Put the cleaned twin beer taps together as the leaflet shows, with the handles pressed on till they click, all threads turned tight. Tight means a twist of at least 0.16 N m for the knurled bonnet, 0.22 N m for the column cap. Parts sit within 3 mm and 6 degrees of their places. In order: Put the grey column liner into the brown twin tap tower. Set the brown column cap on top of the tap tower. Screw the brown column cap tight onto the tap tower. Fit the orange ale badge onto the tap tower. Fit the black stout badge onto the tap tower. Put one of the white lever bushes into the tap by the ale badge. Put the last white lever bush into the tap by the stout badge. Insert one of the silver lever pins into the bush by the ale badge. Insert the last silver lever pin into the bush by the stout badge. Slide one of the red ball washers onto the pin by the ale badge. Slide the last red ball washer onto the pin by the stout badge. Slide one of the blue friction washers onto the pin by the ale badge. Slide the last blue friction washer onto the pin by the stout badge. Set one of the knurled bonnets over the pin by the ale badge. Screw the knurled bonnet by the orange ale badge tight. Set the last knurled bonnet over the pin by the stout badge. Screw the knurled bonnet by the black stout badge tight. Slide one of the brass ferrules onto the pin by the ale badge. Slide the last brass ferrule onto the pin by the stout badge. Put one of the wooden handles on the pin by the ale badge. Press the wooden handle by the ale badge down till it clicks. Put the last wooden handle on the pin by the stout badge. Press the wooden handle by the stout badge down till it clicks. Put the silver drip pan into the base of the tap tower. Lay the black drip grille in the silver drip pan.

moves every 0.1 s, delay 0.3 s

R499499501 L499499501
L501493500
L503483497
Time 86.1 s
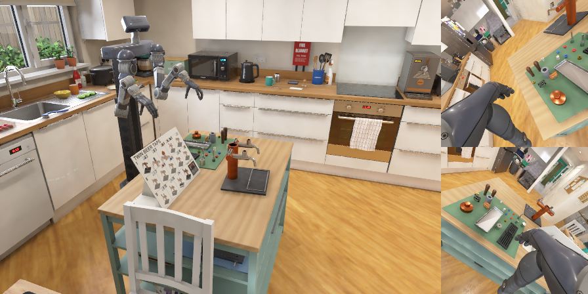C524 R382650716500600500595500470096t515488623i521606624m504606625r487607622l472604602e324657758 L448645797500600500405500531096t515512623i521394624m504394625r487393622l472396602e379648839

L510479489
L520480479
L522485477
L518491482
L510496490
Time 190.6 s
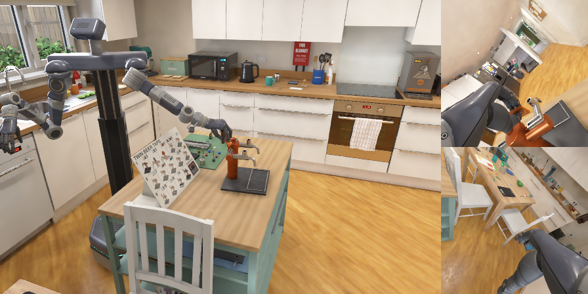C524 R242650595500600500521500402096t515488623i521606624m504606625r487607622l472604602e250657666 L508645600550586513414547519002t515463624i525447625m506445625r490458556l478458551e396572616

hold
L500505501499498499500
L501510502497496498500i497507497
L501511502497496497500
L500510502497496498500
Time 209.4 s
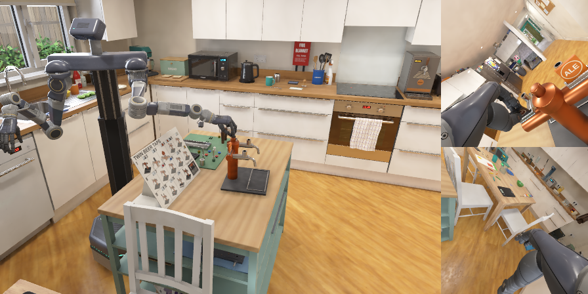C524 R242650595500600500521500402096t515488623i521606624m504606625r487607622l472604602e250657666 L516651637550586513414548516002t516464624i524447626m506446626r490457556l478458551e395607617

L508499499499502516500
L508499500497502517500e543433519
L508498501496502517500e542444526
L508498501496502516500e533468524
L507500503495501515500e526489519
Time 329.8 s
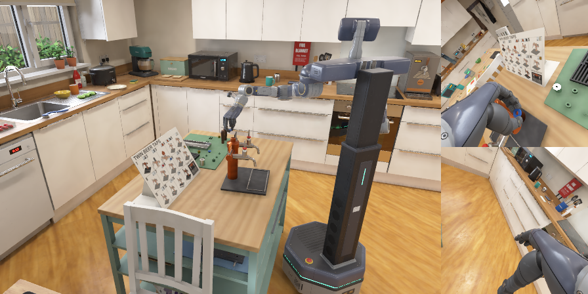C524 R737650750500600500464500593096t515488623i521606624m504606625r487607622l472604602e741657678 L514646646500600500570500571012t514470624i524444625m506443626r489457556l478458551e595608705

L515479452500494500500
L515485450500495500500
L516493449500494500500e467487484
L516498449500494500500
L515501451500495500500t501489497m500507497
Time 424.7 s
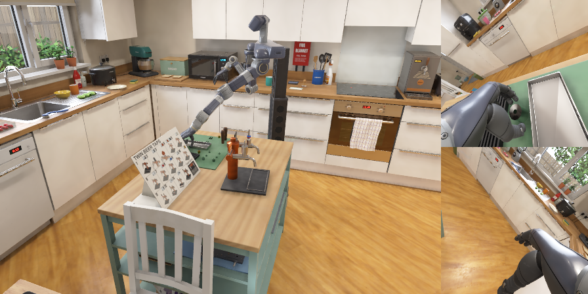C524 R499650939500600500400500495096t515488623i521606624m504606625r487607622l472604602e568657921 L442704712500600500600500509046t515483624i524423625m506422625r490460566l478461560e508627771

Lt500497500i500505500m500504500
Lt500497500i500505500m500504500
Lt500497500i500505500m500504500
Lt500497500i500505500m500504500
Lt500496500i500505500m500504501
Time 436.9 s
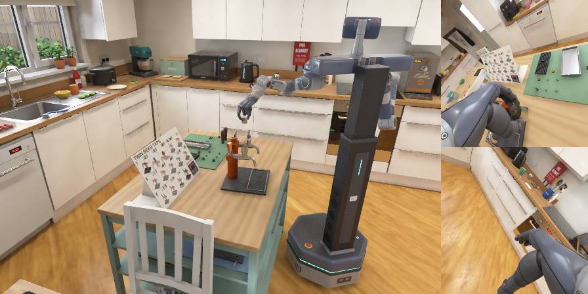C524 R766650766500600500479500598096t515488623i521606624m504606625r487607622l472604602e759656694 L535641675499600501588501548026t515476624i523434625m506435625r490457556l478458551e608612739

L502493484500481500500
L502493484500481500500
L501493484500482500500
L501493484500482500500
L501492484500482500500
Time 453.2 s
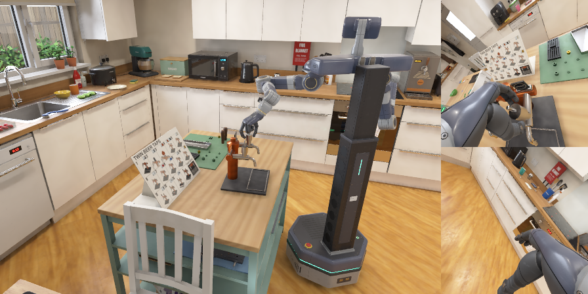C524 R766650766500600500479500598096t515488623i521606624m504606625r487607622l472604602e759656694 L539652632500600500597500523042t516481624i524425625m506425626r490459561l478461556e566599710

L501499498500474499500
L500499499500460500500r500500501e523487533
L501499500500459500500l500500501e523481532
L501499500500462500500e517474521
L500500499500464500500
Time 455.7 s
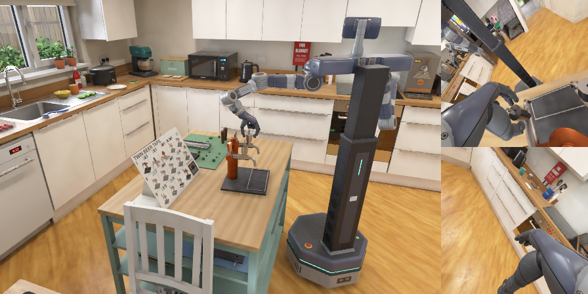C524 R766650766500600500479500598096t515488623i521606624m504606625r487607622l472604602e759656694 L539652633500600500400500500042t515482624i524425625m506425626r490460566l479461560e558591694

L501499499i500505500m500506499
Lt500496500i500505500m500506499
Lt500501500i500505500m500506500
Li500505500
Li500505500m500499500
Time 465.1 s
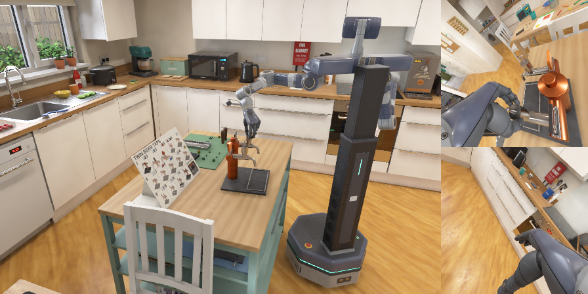C524 R766650766500600500479500598096t515488623i521606624m504606625r487607622l472604602e759656694 L539652632500600501479499598026t516475624i524434625m506435625r490459558l479460552e576591725

L501500499500529501500r499498499l500499499
L501500499500527500500e494475488
L501500499500526500500e494502494
L501501499500530500500e493535500
L500500499500536500500e488552494
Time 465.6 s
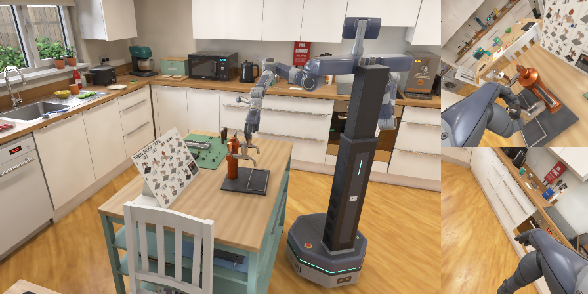C524 R766650766500600500479500598096t515488623i521606624m504606625r487607622l472604602e760657694 L539652632500600501541499591026t517475624i524434625m507435625r490457556l478458551e575572722

L500500500501540500500
L500500499501544501500
L500500499501539501500t498479494
L500499499501521501500
hold
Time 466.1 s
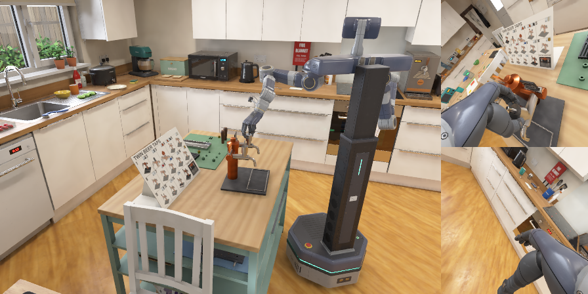C524 R766650766500600500479500598096t515488623i521606624m504606625r487607622l472604602e759656694 L539652632501600500587499549026t517475624i524434625m507434625r490457556l478458551e567590715

hold
hold
Lt497485496i499508498m500508497
Li499507498
L500499499
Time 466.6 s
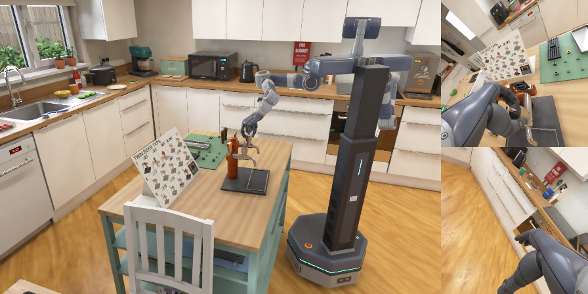C524 R766650766500600500479500598096t515488623i521606624m504606625r487607622l472604602e759656694 L539652633500600500597500523026t516475624i524434625m507434625r490457556l478458551e564592710

Lt498484496
Lt498482495i499508498m499509497
L500499499
Lt499481495
Lt499484496i499507498m500508497
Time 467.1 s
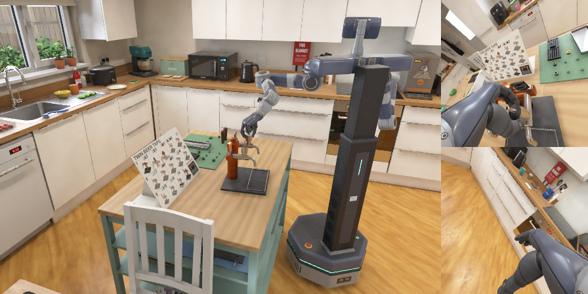C524 R766650766500600500479500598096t515488623i521606624m504606625r487607622l472604602e759656694 L539652633501600500597499523026t515475624i524435625m506434626r490457556l478458551e564592710

Lt500494499i499502499m500503499
Lt500501500i500499500m500499500
Lt500502500i500498500m500498500
Lt500503500i500497500m500496500
Lt500503500i500496500m500496500
Lt500505500i500493500m500492500r500501502l500501501
Lt500503500m500494500r500502506l501502505
Lt500501500r500502504l500502504
Lr500502507l501502506
hold
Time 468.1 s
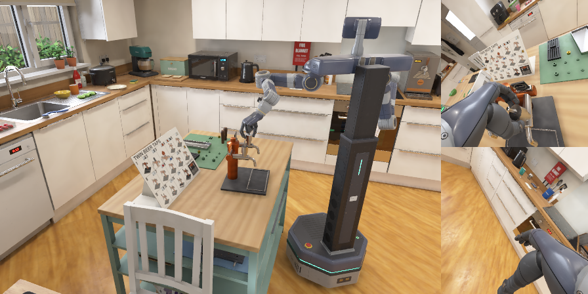C524 R766650766500600500479500598096t515488623i521606624m504606625r487607622l472604602e759656694 L538652632500600500597500523039t515482625i524428625m506427626r490457557l478459551e564592710

Lr500501505l501500504
L501500499500498500500l501500502
L501500499500482500500e510492516
L502500499500464500500l500500501
Re500500500 L502499500500458500500e525481534
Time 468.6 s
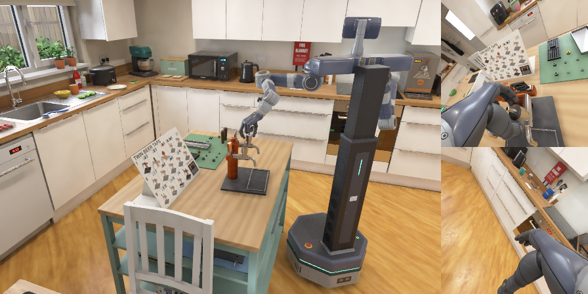C524 R766650766500600500479500598096t515488623i521606624m504606625r487607622l472604602e759656694 L538652633500600500597500524042t515482625i524426625m506425626r490460565l479461558e565592710

L502500500499458500500e520460521
L501500499499462500500e514450510
L499498498499469500500e509463502
L499498498500474500500
L499499499500475500500
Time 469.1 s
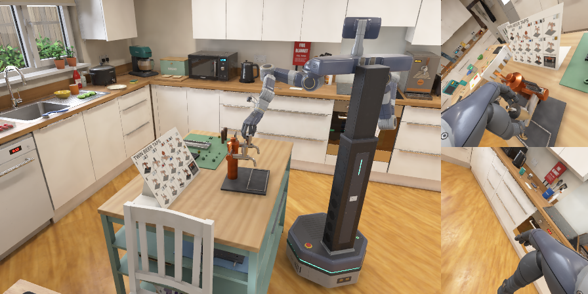C524 R766650766500600500479500598096t515488623i521606624m504606625r487607622l472604602e759656694 L539653633500600501562499579042t515482625i524426625m506425626r490460566l478461560e574576722

L500500500500471499500
L501500499499467499500
L501500498499463500500e497531499
L501500498500458501500
L501499497500454501500e482516480
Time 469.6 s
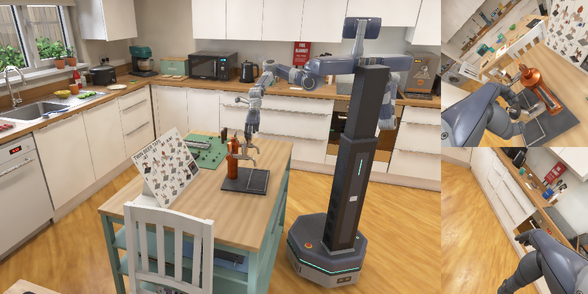C524 R766650766500600500479500598096t515488623i521606624m504606625r487607622l472604602e760656694 L539652633501600500506500600042t515482625i524426625m506425626r490460566l478461560e577585726

L501499498500453500500
L500500499501452500500e474501466
L501500499501452500500
L501500499501453500500e476495459
L501500500501453501500
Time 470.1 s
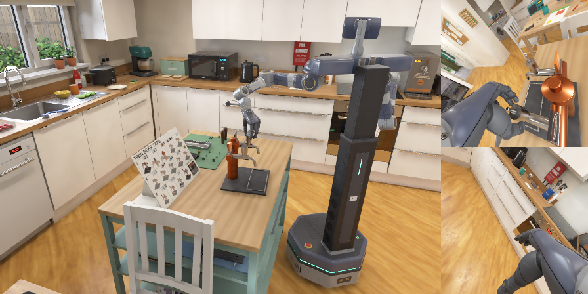C524 R766650766500600500479500598096t515488623i521606624m504606625r487607622l472604602e760656694 L539652633500600499435501576042t515482625i524426625m506425626r490460566l478461560e567593714

L500499500501457501500e482492459
L500499499501474501500
hold
hold
hold
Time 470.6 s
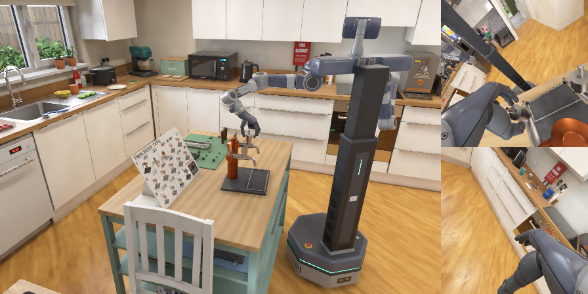C524 R766650766500600500479500598096t515488623i521606624m504606625r487607622l472604602e759656694 L539652632501600499400501503042t515482625i524426625m506425626r490460566l478461560e558590695

hold
Lt500498500m500502500
Lt500494500i500504501m500506500
hold
Lt500494500i500505500m500506500
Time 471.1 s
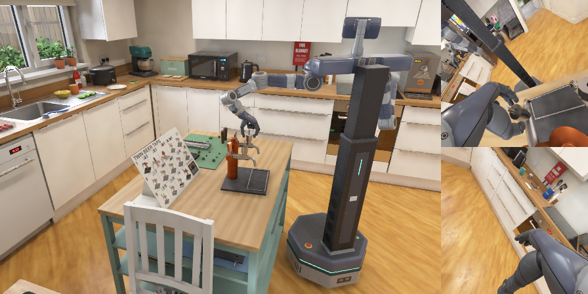C524 R766650766500600500479500598096t515488623i521606624m504606625r487607622l472604602e759656694 L539652633500600500400500500042t515482625i524426625m506425626r490460566l478461560e558590695

Lt500495500i500507500m500506500
Lt500500499i500507500m500506500
Li500506499m500501499
Lt500493498i499503499m500504498
Lt501483497i499505498m500507497r500499498l501500498
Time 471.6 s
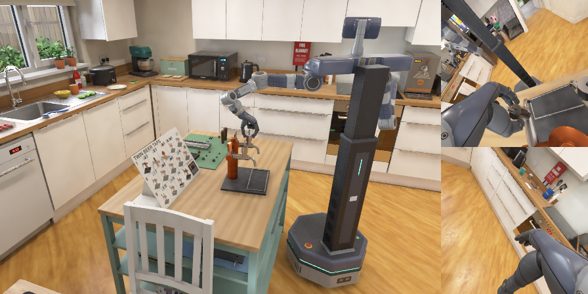C524 R766650766500600500479500598096t515488623i521606624m504606625r487607622l472604602e759656694 L539652633500600500400500500029t515476625i524432626m506432626r490460566l478461560e557590695

Lt502477495i498508498m500510497r500500497
Lt501482496i499507498m500508497l501499497
L501500499500512500500i499508498m500509497r500500497
L502500499500532500500r500500497l501500497e511503529
L502500499500544500500l500500498
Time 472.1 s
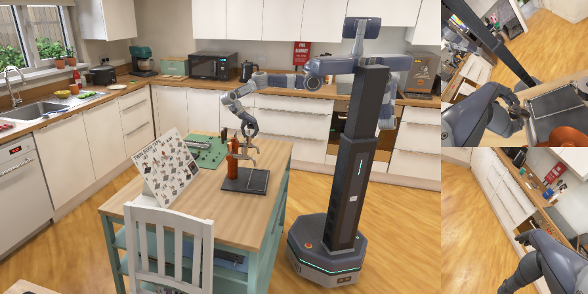C524 R766650766500600500479500598096t515488623i521606624m504606625r487607622l472604602e759656694 L539652633500600500400500501026t516474624i524433626m506433626r490460564l479461558e557590695

L501500499500547500500t501482495i498509497m500510496r500500497l500500498e523506543
L501500499500547500500t501479494i498510497m500511496l500500498
L501500499500547500500t501477494i498511497r500499497l500499498e526501537
L501500499500548500500t500477493l500499498
L501500499500548500500r500499498l500499498e523489527
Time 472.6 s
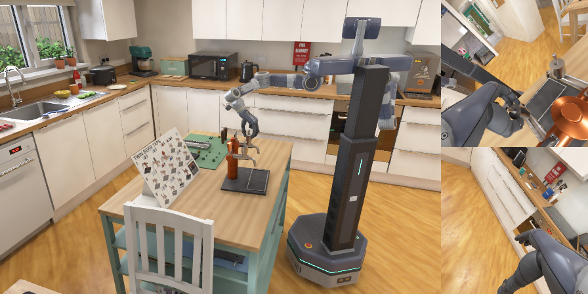C524 R766650766500600500479500598096t515488623i521606624m504606625r487607622l472604602e760656694 L539652633500600500422500563026t516475624i524434625m506433626r490460560l479460554e567593714

L501500499499544500500r500499498e517479519
L501500499499539500500e510467510
L501501499500536500500
L501501499501531500500r500498499l500499499e496453488
L501501499501526500500e494461485
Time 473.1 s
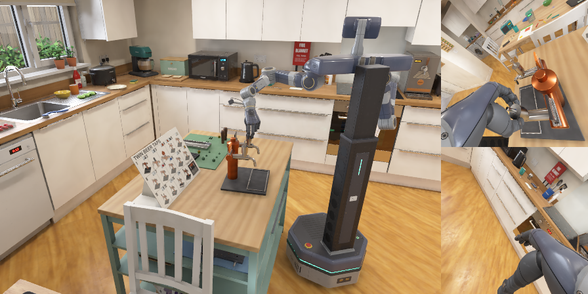C524 R766650766500600500479500598096t515488623i521606624m504606625r487607622l472604602e759657694 L539652633500600500499500600026t516474625i524434625m507433626r490459557l478459552e577583726

L501501499500524500500e495484490
L502501499500525500500e495511498
L502501499501530500500e492540502
L500500499501536501500e486546493
L500500499501541501500
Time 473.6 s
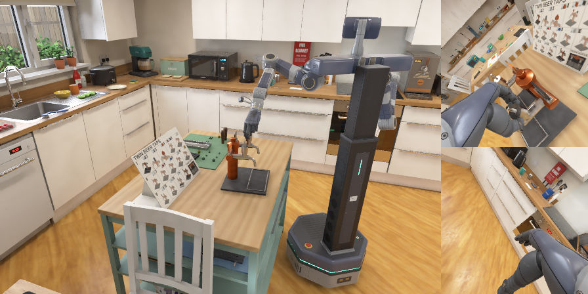C524 R766650766500600500479500598096t515488623i521606624m504606625r487607622l472604602e759656694 L539652633501600500555500584026t516474624i524433626m507433626r490457556l478458551e574571721

L500500499501545501500
L500500499501536501500e478513467
L500500499501518501500
hold
hold
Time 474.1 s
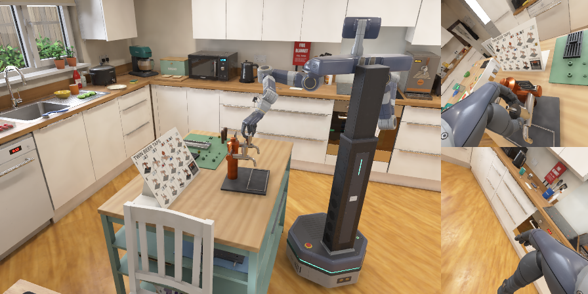C524 R766650766500600500479500598096t515488623i521606624m504606625r487607622l472604602e760657694 L539652633501600499595500532026t516474624i524433626m507433626r490457556l478458551e565588711

Lt499482495i499510497m499511496
Lt498485496i499508498m499509497
hold
hold
L500501499t499484496
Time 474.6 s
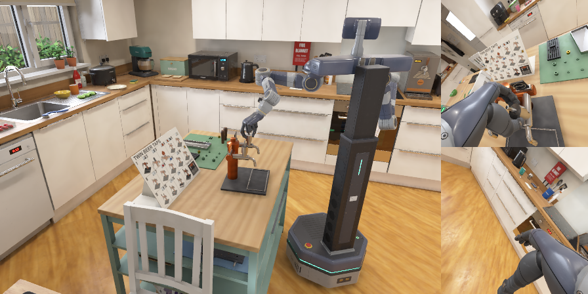C524 R766650766500600500479500598096t515488623i521606624m504606625r487607622l472604602e760657695 L539652633500600500597500523026t516474624i524434626m506433626r490457556l478458551e564588709

hold
Lt500483496
Lt500481494i499509497m500510496
Lt500484496i499507498m500508497
Lt500495499i500502499m500503499
Lt500501500i500499500m500499500
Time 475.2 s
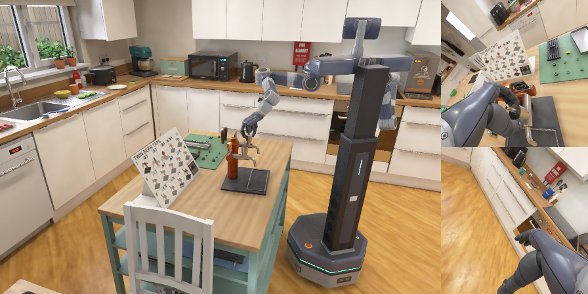C524 R766650766500600500479500598096t515488623i521606624m504606625r487607622l472604602e760657695 L539652633500600500597500523026t515475625i524434626m506433626r490457556l478458551e564588709

Lt500502500i500497500m500498500
Lt500503500i500496500m500496500
Lt500504500i500496500m500496500
Lt500506500i500494500m500494500r500502504l501502504
Lt500503500l500501503
L501499499r500502507l501502506
Li499499500r500500504
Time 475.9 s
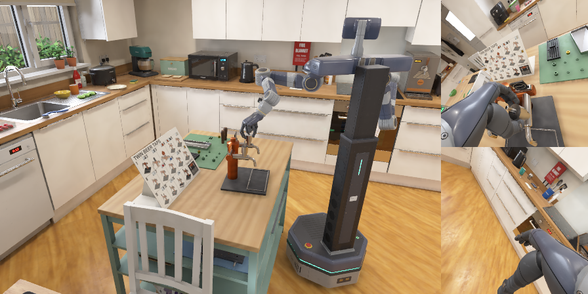C524 R766650766500600500479500598096t515488623i521606624m504606625r487607622l472604602e760657695 L539653633500600500597500523036t515479625i524429625m506428626r490457556l478458551e564588709

Lr500500503l500501502
L500500499r500500502l500500502
L500500499500496500500
L501501499500480499500r500500502
L501500499500463499500r500500502l500500502e522488531
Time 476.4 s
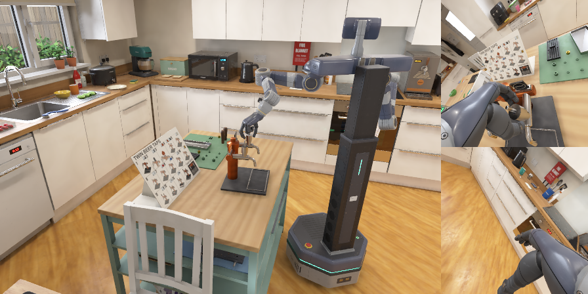C524 R766650766500600500479500598096t515488623i521606624m504606625r487607622l472604602e760657695 L539652633500600500597500523042t515481625i523425625m506425626r490459563l478461557e564588709

L501499500499458500500e525477532
L502500499499459500500r500501501e519458518
L501500499500464500500l501500500e512450504
L499498498500471500500e508464500
L498499498499476500500
